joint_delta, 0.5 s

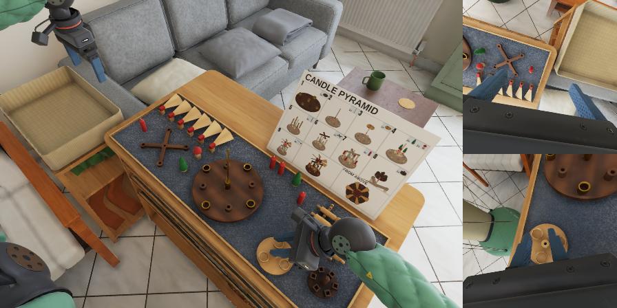R joints 103 58 -103 132 -59 55 -46, 527 -98 850, -20 59 -78, 95 32 0, 30. L joints 16 113 2 115 118 -97 24, 519 570 1081, 0 0 -100, 0 100 0, 110. Torso joints 450. Camera 244 -160 1566, 48 38 -79, 63 -78 2

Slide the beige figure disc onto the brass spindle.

R469508495494488482474500 L499501500500500500500500
